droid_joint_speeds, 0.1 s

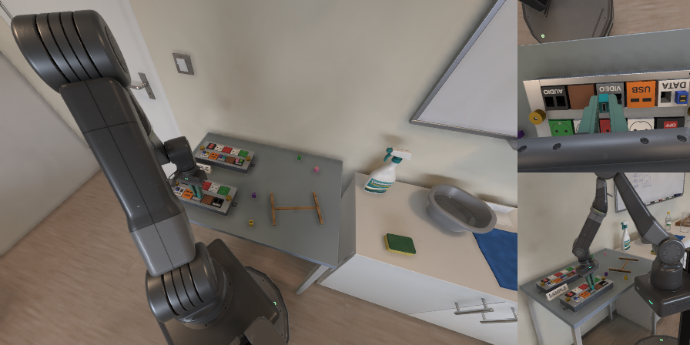R joints 18 42 107 0 38 43, 388 -177 75, -12 4 -99, 87 48 -9, 13. Torso joints 480. Base. Head -43 50. Camera -113 -54 737, 47 -44 -76, -69 -73 0

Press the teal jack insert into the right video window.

[-0.01, 0.06, -0.06, 0.00, 0.00, 0.01, 1.00, 0.000, 0.000, 0.000, 0.00, 0.00, 0.00]
